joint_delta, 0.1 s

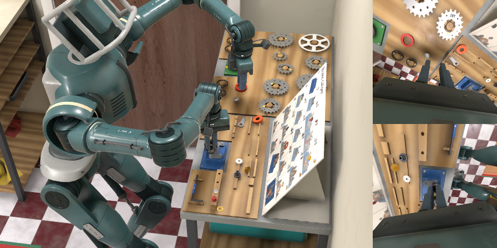R joints 103 21 -103 106 -80 79 -26, 400 -34 79, 0 0 -100, -95 -30 0, 8. L joints 109 50 -107 101 -78 86 68, 466 242 112, -1 -1 -100, 33 -94 0, 24. Torso joints 362. Base. Camera 630 -1411 1428, -16 73 -67, 98 17 -5

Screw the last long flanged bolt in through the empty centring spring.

R508497489500506491784492 L500500500500500500500500
